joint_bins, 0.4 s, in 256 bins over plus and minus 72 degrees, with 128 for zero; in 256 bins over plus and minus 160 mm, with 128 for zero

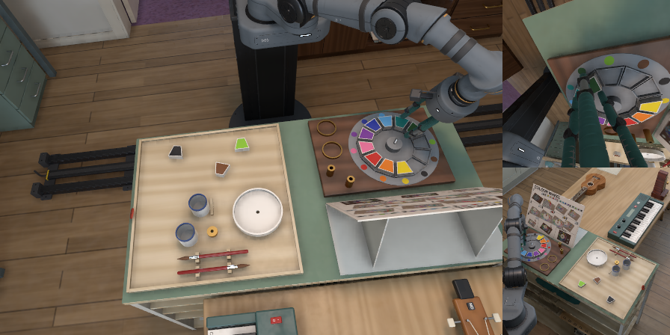R joints -29 -11 67 36 -36 118 -120, 503 360 50, -29 -16 -94, 82 47 -33, 52. Torso joints 688. Base. Camera 1062 -107 880, -50 -1 -87, 10 99 -7

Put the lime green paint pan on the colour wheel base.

130 126 126 131 130 125 130 107 128 128 128 128
